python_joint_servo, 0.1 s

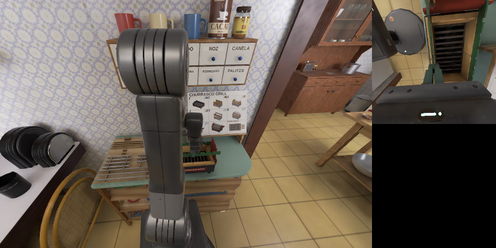R joints 18 19 114 0 47 80, 348 -163 192, 0 0 -100, 99 -15 0, 4. Torso joints 494. Base. Camera -85 -21 749, 77 -18 -61, -23 -97 0
arm.servo_j([0.316, 0.333, 1.984, 0.002, 0.827, 1.401])
arm.gripper.move(0.004)
torso.move(0.494)
base.move(0.000, 0.000, 0.000)

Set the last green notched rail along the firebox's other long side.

arm.servo_j([0.321, 0.381, 2.007, -0.003, 0.753, 1.400])
arm.gripper.move(0.000)
